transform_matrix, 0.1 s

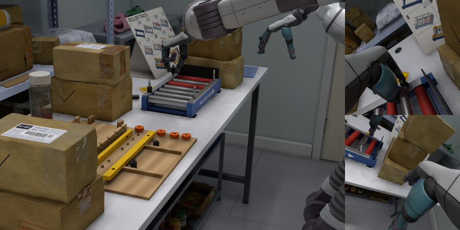R 304 -562 167, 0 0 -100, 94 -34 0, 119, tips 21 -14 152, 30 130 154, 6 130 155. L 707 -412 93, 4 0 -100, -100 5 -4, 4, tips 21 -40 153, 24 -75 155, 9 -54 83. Base. Camera 146 1513 617, 26 -90 -34, -96 -29 3
right matrix: 0.341 0.940 0.000 0.304 0.940 -0.341 -0.003 -0.562 -0.003 0.001 -1.000 0.167; gripper: 0.119; thumb: 0.021 -0.014 0.152; index: 0.030 0.130 0.154; middle: 0.006 0.130 0.155
left matrix: -0.049 -0.998 0.039 0.707 -0.999 0.049 0.003 -0.412 -0.005 -0.039 -0.999 0.093; gripper: 0.004; thumb: 0.021 -0.040 0.153; index: 0.024 -0.075 0.155; middle: 0.009 -0.054 0.083
base: 0.000 0.000 0.000

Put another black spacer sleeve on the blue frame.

right matrix: 0.341 0.940 0.001 0.304 0.940 -0.341 -0.003 -0.562 -0.003 0.002 -1.000 0.167
left matrix: -0.049 -0.998 0.041 0.707 -0.999 0.049 0.001 -0.412 -0.003 -0.041 -0.999 0.083; gripper: 0.000; thumb: 0.022 -0.044 0.152; index: 0.024 -0.071 0.154; middle: 0.009 -0.055 0.083
